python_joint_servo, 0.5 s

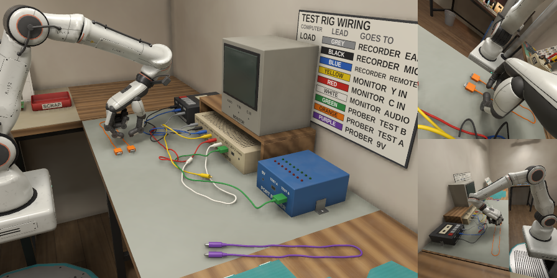R joints -9 19 96 -46 133 140, 448 51 29, -5 -6 -100, -100 -2 5, 3, tips 24 49 155, 25 85 157, 9 62 105, -14 57 94, -30 55 84. Torso joints 355. Base. Camera 223 -1093 519, 39 83 -40, 90 -43 0
arm.servo_j([-0.166, 0.324, 1.677, -0.802, 2.316, 2.450])
arm.gripper.move(0.003)
arm.move_thumb(0.024, 0.049, 0.155)
arm.move_index(0.025, 0.085, 0.157)
arm.move_middle(0.009, 0.062, 0.105)
arm.move_ring(-0.014, 0.057, 0.094)
arm.move_little(-0.030, 0.055, 0.084)
torso.move(0.355)
base.move(0.000, 0.000, 0.000)

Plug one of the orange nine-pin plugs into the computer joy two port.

arm.servo_j([-0.134, 0.341, 1.705, -0.775, 2.243, 2.467])
arm.move_thumb(0.024, 0.048, 0.155)
arm.move_index(0.025, 0.084, 0.157)
arm.move_ring(-0.014, 0.057, 0.093)
arm.move_little(-0.030, 0.056, 0.084)
